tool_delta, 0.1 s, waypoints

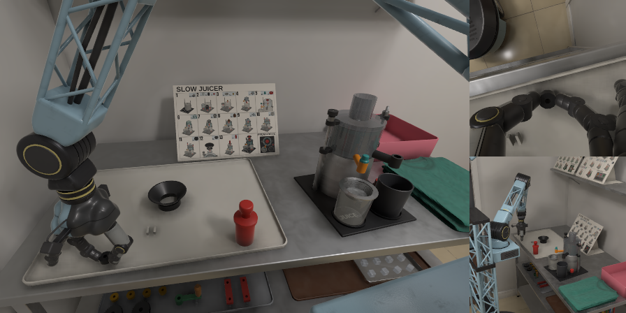R -289 468 345, 0 100 0, -99 0 14, 19, tips 0 -22 175, 30 105 171, 0 20 177, -30 105 171. Camera 500, 1 51 86, 100 -1 0

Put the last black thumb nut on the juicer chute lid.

R499498492500500500485t500525489i500497502m500464482r500494503
